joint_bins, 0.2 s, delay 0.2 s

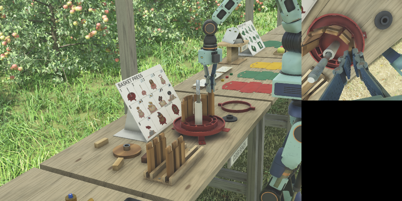R joints -55 20 -25 121 13 41 52, 367 220 1007, 0 0 -100, -50 -87 0, 7. Torso joints 425. Base. Camera -280 1793 1509, 50 -81 -31, -86 -51 -6

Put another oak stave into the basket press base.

129 131 130 129 131 124 126 0 128 128 128 128
